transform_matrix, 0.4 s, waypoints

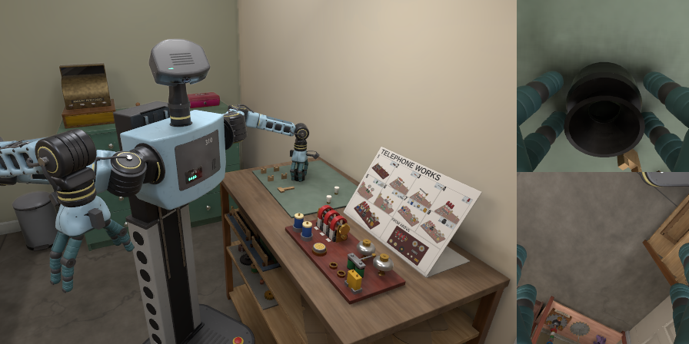R 249 -458 312, 0 1 -100, 0 100 1, 112, tips 19 -66 131, 19 66 131, -19 66 131, -19 -66 131. L 149 650 29, 0 0 -100, 15 -99 0, 60, tips 19 38 131, 19 -38 131, -19 -38 131, -19 38 131. Base. Camera 801 -739 735, -49 77 -41, 85 53 -1
right matrix: -1.000 -0.001 -0.004 0.249 -0.001 1.000 0.007 -0.458 0.004 0.007 -1.000 0.312; gripper: 0.112; thumb: 0.019 -0.066 0.131; index: 0.019 0.066 0.131; middle: -0.019 0.066 0.131; ring: -0.019 -0.066 0.131
left matrix: 0.989 0.146 -0.004 0.149 0.146 -0.989 -0.001 0.650 -0.004 0.001 -1.000 0.029; gripper: 0.060; thumb: 0.019 0.038 0.131; index: 0.019 -0.038 0.131; middle: -0.019 -0.038 0.131; ring: -0.019 0.038 0.131
base: 0.000 0.000 0.000

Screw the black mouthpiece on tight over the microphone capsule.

left matrix: 0.989 0.145 -0.002 0.149 0.145 -0.989 0.000 0.650 -0.002 0.000 -1.000 0.028; gripper: 0.036; thumb: 0.019 0.026 0.131; index: 0.019 -0.026 0.131; middle: -0.019 -0.026 0.131; ring: -0.019 0.026 0.131
